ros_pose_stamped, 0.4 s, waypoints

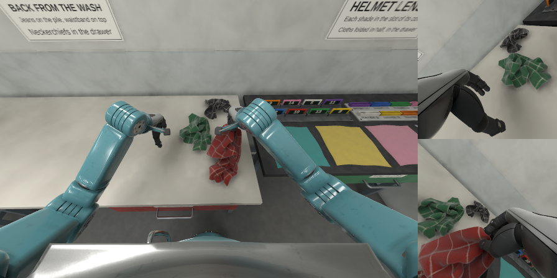R 495 -91 1019, 13 1 -99, 99 2 13, 0, tips 17 44 122, 24 56 125, 5 53 123. L 479 186 993, 0 0 -100, -100 -4 0, 69, tips 15 -5 124, 21 -89 125, 4 -90 125. Base. Head 0 52. Camera 119 0 1434, 62 0 -79, 0 -100 0
right_pose: {position: {x: 0.4945, y: -0.0906, z: 1.0186}, orientation: {x: 0.697, y: 0.714, z: 0.048, w: 0.044}}
right_gripper: {position: 0.0000}
right_thumb: {thumb_x: 0.0167, thumb_y: 0.0437, thumb_z: 0.1223}
right_index: {index_x: 0.0236, index_y: 0.0562, index_z: 0.1247}
right_middle: {middle_x: 0.0047, middle_y: 0.0528, middle_z: 0.1228}
left_pose: {position: {x: 0.4790, y: 0.1862, z: 0.9927}, orientation: {x: -0.721, y: 0.693, z: -0.002, w: 0.001}}
left_gripper: {position: 0.0693}
left_thumb: {thumb_x: 0.0150, thumb_y: -0.0048, thumb_z: 0.1242}
left_index: {index_x: 0.0215, index_y: -0.0886, index_z: 0.1254}
left_middle: {middle_x: 0.0037, middle_y: -0.0896, middle_z: 0.1250}
base: {forward: 0.0000, left: 0.0000, turn_left: 0.000}
head: {pan: 0.000, tilt: 0.908}

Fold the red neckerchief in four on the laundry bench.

right_pose: {position: {x: 0.4850, y: -0.0852, z: 1.0957}, orientation: {x: 0.685, y: 0.719, z: 0.088, w: 0.082}}
right_thumb: {thumb_x: 0.0186, thumb_y: 0.0663, thumb_z: 0.1109}
right_index: {index_x: 0.0201, index_y: 0.0391, index_z: 0.1172}
right_middle: {middle_x: 0.0049, middle_y: 0.0497, middle_z: 0.1214}
left_pose: {position: {x: 0.4792, y: 0.1864, z: 0.9925}, orientation: {x: -0.721, y: 0.693, z: -0.002, w: 0.001}}
left_gripper: {position: 0.0694}
left_thumb: {thumb_x: 0.0150, thumb_y: -0.0045, thumb_z: 0.1242}
left_index: {index_x: 0.0214, index_y: -0.0888, index_z: 0.1254}
left_middle: {middle_x: 0.0037, middle_y: -0.0898, middle_z: 0.1250}
base: {forward: 0.0000, left: 0.0001, turn_left: 0.000}
